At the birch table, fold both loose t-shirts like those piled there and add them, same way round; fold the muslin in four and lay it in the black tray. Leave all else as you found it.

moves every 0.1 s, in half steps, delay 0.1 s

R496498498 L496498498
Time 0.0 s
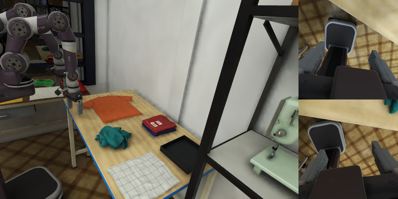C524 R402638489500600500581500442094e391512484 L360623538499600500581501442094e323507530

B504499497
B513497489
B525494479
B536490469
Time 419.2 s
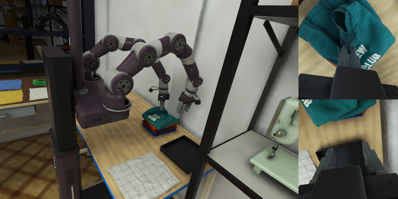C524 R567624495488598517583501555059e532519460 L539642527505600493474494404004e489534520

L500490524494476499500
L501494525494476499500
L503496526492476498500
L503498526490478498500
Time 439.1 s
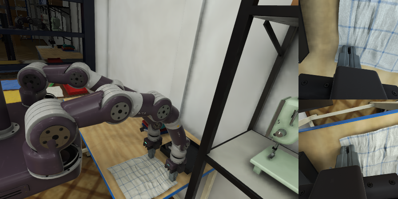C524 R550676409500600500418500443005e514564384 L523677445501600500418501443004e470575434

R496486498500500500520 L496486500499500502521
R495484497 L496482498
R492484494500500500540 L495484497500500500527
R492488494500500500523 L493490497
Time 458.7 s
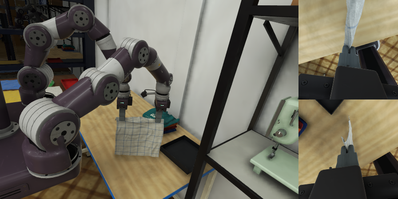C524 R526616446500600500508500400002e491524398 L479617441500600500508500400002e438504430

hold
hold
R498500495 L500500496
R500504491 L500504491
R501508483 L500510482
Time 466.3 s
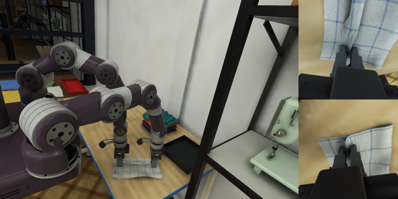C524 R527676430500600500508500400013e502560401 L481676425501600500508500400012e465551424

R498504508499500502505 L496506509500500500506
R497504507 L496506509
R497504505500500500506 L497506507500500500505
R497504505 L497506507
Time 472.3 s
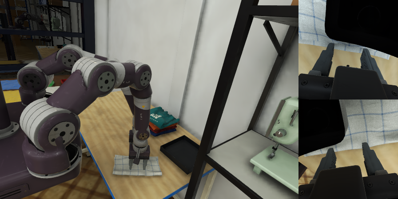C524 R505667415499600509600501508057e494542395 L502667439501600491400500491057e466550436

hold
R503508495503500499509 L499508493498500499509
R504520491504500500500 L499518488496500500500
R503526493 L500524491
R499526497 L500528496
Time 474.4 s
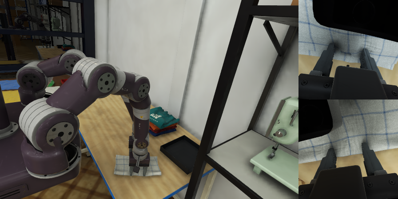C524 R506676414500599511600499508055e494552393 L502676437500599490400499492055e467559436

hold
hold
R496506498501500503494 L498506499500500500494
hold
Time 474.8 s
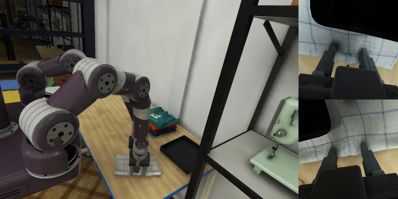C524 R506676414500599510600499508051e495552393 L502676437501599490400500492050e467559436

hold
R496506498499500502500 L498506499499500497500
R496506498499500502495 L498506499499500497495
hold
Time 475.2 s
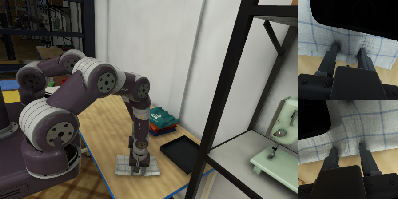C524 R506676414500599511600499508045e495552393 L502676437500599490400500492045e467559436

L501506498
hold
R495506497499500502494 L498506499501500498495
hold
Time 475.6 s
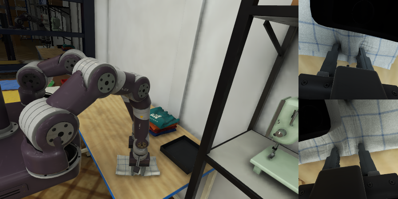C524 R507676414500599511600500508035e495552393 L502676437500599490400500491035e467559436

hold
L498506499498500499500
R497506496499500502495 L498506499498500499494
hold
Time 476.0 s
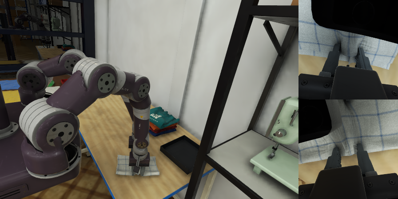C524 R506676414500599511600500508031e494552393 L502676437500599490400499491030e467559436

hold
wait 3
R495506497499500502495 L498506499501502498495
hold
R497504496 L498504499498500499500
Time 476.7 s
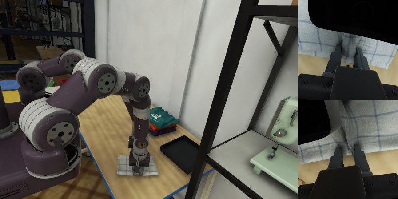C524 R506676414500599510600500508026e495552393 L502676437501599490400500492025e467559436

hold
R496504498502500501494 L501504498500500500495
hold
R497504496499500502500
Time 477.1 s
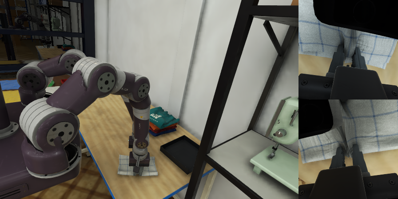C524 R506676414500599511600500508020e494552392 L502676437500599489400499492021e467559436

L498504499
hold
R496504498500500500495 L498504499499500497494
hold
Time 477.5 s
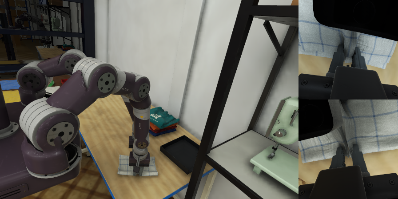C524 R506676414499599511600500508015e495552393 L502676437500599489400500492015e467559436

L498504499500500500500
hold
R496504498499500502495 L498504499500500500495
hold
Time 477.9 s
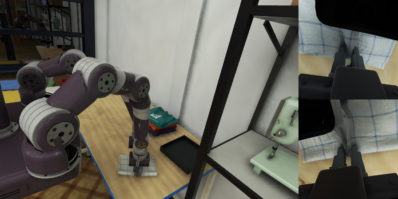C524 R506676414500599511600499508010e494552393 L502676437500599489400500492011e467559436

hold
hold
R496504498501500503497 L498504499500500500496
hold
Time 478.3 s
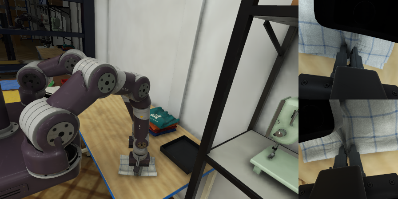C524 R506676414500599510600500508006e494552393 L502676437500599490400499492005e467559436

L498504499499500497503
hold
L498504499500500500495
hold
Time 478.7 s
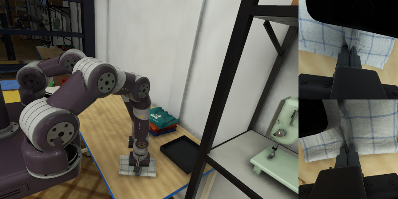C524 R506676414499599511600500508006e494552393 L502676437501599489400500492006e467559436

hold
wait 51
R496498498 L498498499
R496490498 L498490499
R498476499500500500500 L498478499
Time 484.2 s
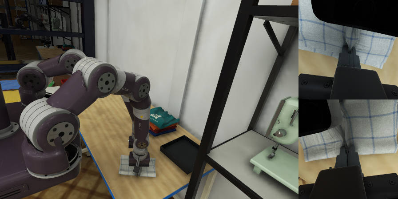C524 R506675413499599511600500508006e494552393 L502676437501599489400500492003e467559436

R498466499 L498464499
R496462498 L496460498
R496460498 L496460498
R498460499 L498460499
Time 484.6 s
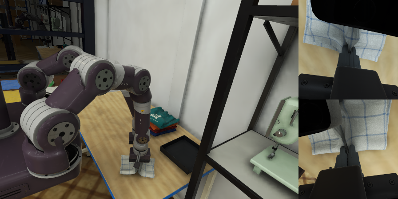C524 R506668414499599511600500508006e494545392 L502669437501599489400500492003e466553435

R499462497 L498460499
R499462497 L498462499
R498462499 L498462499
R496462498 L498460499
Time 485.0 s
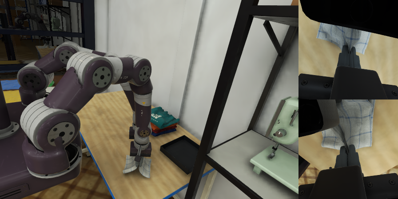C524 R506659413499599511600500508006e494537392 L502660437501599489400500492003e465545435

R498462499 L498460499
R498462499 L498460499
R498462499 L498462499
R498462499 L498462499
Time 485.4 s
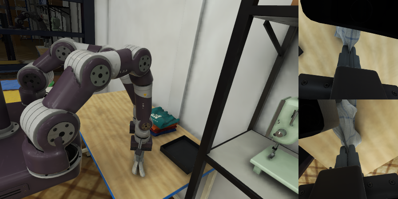C524 R506651413499599511600500508006e493529391 L502652437501599489400500492003e463538435

R496464498 L498464499
R496472498 L498472499
R498482499 L498482499
L500490500
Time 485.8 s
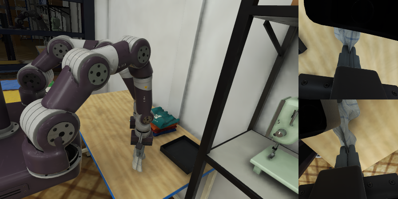C524 R506644414499599511600500508006e491522389 L502645437501599489400500492003e461532434

L498496499
hold
hold
hold
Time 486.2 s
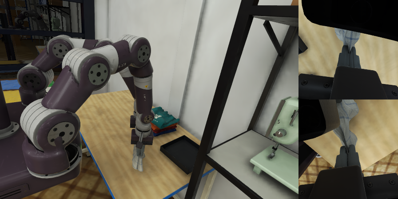C524 R506644414499599511600500508006e491521389 L502644437501599489400500492003e461531434

hold
hold
hold
hold
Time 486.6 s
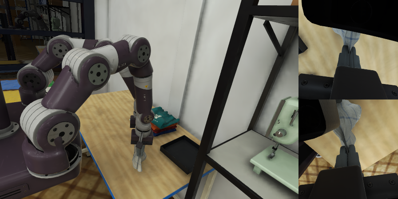C524 R506644414499599511600500508006e491521389 L502644437501599489400500492003e461531434

hold
hold
hold
hold
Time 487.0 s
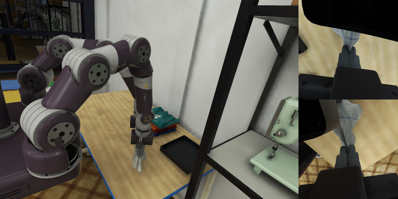C524 R506644414499599511600500508006e491521389 L502644437501599489400500492003e461531434

hold
hold
R505492498501496498500 L504494497501496498500
R516486499500492496500 L509486495500492496500
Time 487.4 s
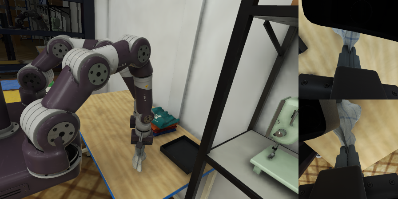C524 R506644414499599511600500509006e491521389 L502644437501599489400500491003e461531434

R525482499499488493500 L513480495499488493500
R530478497500484491500 L518478495500484491500
R533476496502482490500 L521476492500482491500
R532476498502482490500 L521474492500482491500
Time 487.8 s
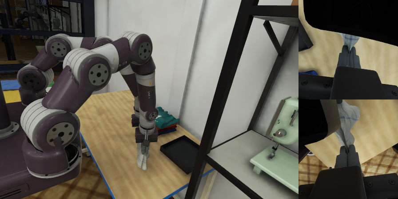C524 R513639413503599511598495519006e492519387 L506640436508599490402506481003e459529433

R532476498500482491500 L519474493501482489500
R534476498500482491500 L519476493501482489500
R534476498500484491500 L520476494500482491500
R532478498500484491500 L520476494502484492500
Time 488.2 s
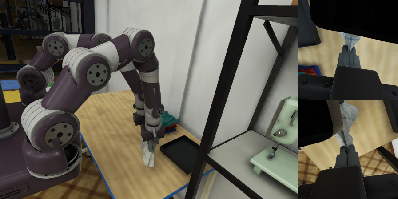C524 R521634413508599512594488532006e493516384 L511635435516598492406513467003e458525431

R527480499500486491500 L516480494501486494500
R518484500501490494500 L511484496501490494500
R509492500500494496500 L504490497500494496500
hold
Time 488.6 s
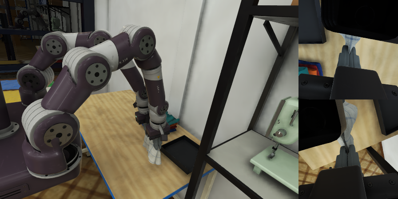C524 R526631413512598513590483541006e494514382 L515631434522597494410517459003e457522429

R498498499
hold
hold
B506502500
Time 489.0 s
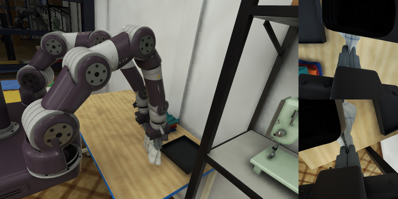C524 R526631413513598513589483541006e494513382 L515631434522597494411517458003e457522429

B518506500
B532511500
B542515500
R504504511499500502500 B548518500
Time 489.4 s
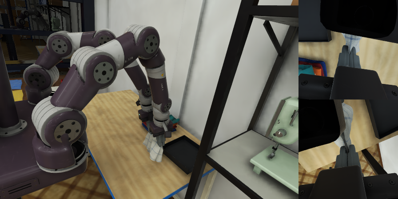C524 R532630420513598514589482541006e498514388 L520631441522597495411518459003e462522436

B551518501
B549517501
L495496496 B542515500
B533512500
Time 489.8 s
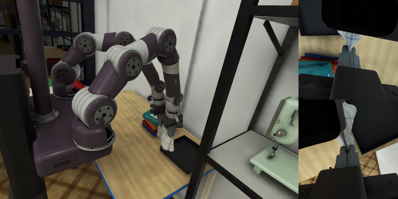C524 R546631441512598513590484541006e512514407 L535632462521597494411517458003e475522455

B521507500
hold
hold
hold
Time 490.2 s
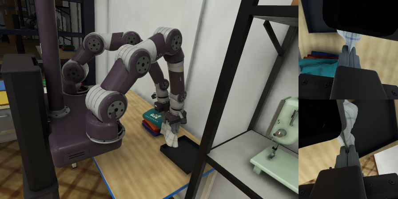C524 R551631447512598513590483541006e518513415 L539632468522597494411517458003e481522463

hold
hold
hold
hold
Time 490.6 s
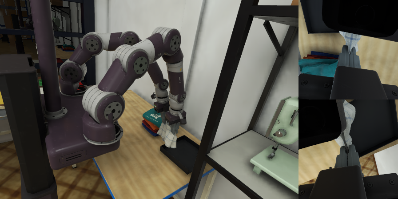C524 R550631446512598514589483541006e518514415 L539631467522597494411517458003e481522463

hold
hold
R504498500 L504498500
R519498502501498498500 L515498501501498498500
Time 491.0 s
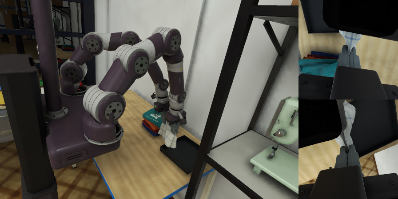C524 R550631446512598514589483541006e518513415 L539631467522597494411518458003e481522463

R534500503500494496500 L528500502502494496500
R542500505501492494500 L539498501501492494500
R548498505503492495500 L544498501501492494500
R550498506503494493500 L543498503502492492500
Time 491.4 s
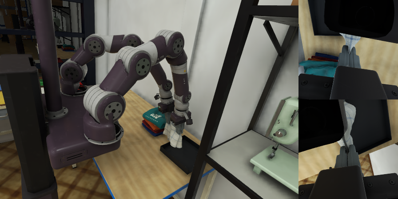C524 R559631447515598515587480545006e521515415 L546631468524597496413520455003e483525462

R551500509502494492500 L544498505502492492500
R549500510502492492500 L543498507503492493500
R549500510502492492500 L542500509503492493500
R548500512501492494500 L542502509502492492500
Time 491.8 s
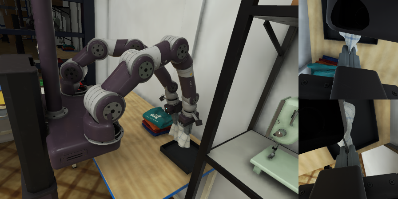C524 R570631449519597517583475550006e525520414 L556632469529596499417525450003e487530462

R545500513501492494500 L540502510501492494500
R544502514503492493500 L539500512501492494500
R543504516503494493500 L538504514503494495500
R542506518503494495500 L538506514503494493500
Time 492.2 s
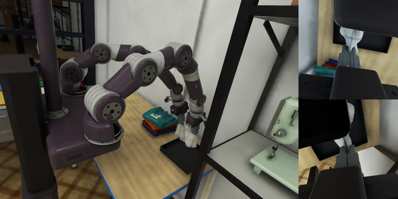C524 R581632452521596520579471554006e530525414 L566633471533594502421528446003e491536462

R542512520503494495500 L537512515503494493500
R540518519503494495500 L534518516503494495500
R538522518504494495500 L533522518502494496500
R533522518504496495500 L530522516502494496500
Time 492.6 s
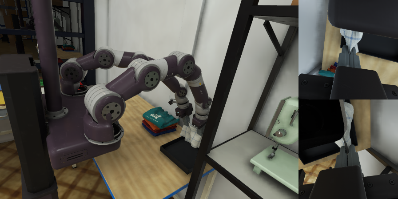C524 R591636456523595522575468557006e534533415 L575636475536593505424532443003e494545463

R524516514502496496500 L521516512504496495500
R514510509 L512508508
L503502504501498498500
R497498501501500498500
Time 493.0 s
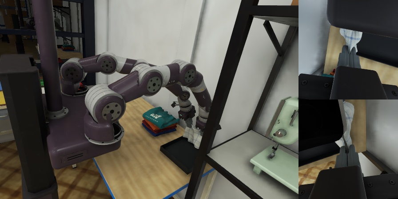C524 R596640459524594524574467559006e537541416 L580640477537593508426534442003e496554463

hold
hold
hold
hold
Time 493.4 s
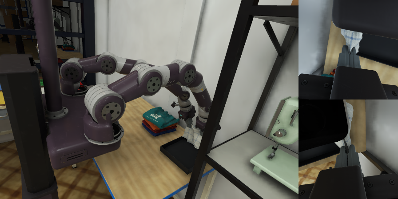C524 R596639459524594524573466559006e537541416 L580640477537593508427534441003e497555463

hold
R497496501
hold
hold
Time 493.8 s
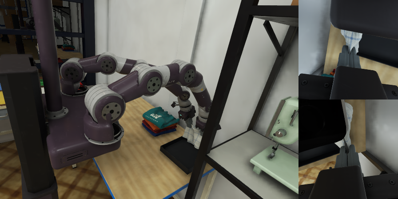C524 R596639459525594524573466559006e537541416 L580640477537593508427534441003e497555463

hold
hold
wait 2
R495500497 L495498497
R491502496 L492500494
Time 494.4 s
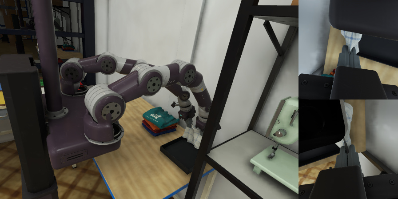C524 R596639459525594524573466559006e537541416 L580640477537593508427534441003e497555463

R487504490501500498500 L487504490501500498500
R481508484 L485506486
R479510483501500498500 L479512483501500498500
R477514483501500498500 L477514483
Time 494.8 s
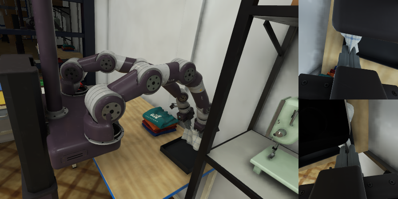C524 R594641457525594525573465559006e537539415 L577642475538592508427535441003e496553462

R479520483501500498500 L479518483501500498500
R480522486501500498500 L480522486501500498500
R484524488501500498500 L483526490
R484526488501500498500 L484526488501500498500
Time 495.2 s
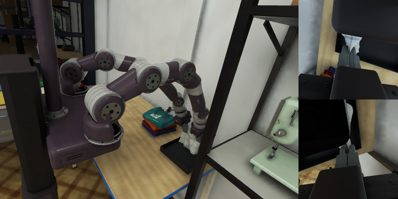C524 R590646454526593525573463558006e536539414 L573647471539592509427537442003e495551460

R481524489503500499500 L482524487502500496500
R480520486504500497500 L480520486502500496500
R477516483503500495500 L476516484502500496500
R474514481503500495500 L474514481504500495500
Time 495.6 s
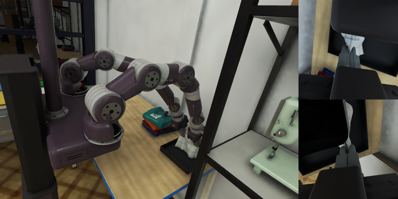C524 R586652451528592527572461558006e535542413 L570653468540591510428539442003e495553459

R474512481504500497500 L474514481504500495500
R474514481504500497500 L475514482502500496500
R474518481502500496500 L477516483502500496500
R475522484502500496500 L478518485504500495500
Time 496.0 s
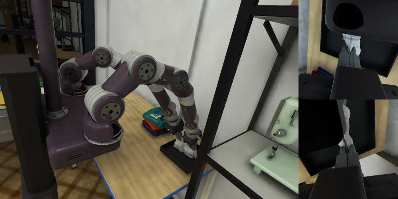C524 R581655447531590529571458556006e529546409 L564656464543589512429542443003e492553456

R478524485504500495500 L480522486504500495500
R480524486504500495500 L482524487503500495500
R480524486502500496500 L482524487503500495500
R481526489502500496500 L483524490
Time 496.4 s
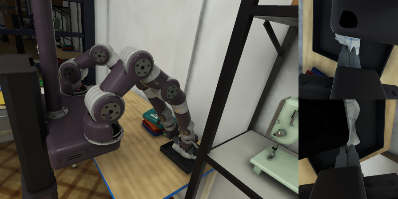C524 R577660444534589531569454555006e522553404 L561662461546587515431546445003e487559453

R485528490504500495500 L485526490504500497500
R486528491 L486528491504500495500
R488524492502500496500 L488524492
R491520496 L491520496502500496500
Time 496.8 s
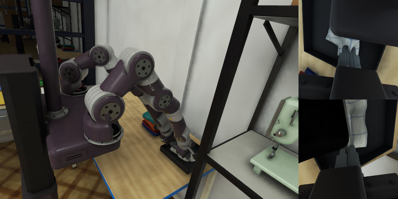C524 R575667441536587533568451554006e516562400 L558668459548586517432549446003e482567451

R493514497501500498500 L492514498
R495508497 L496508498
hold
hold
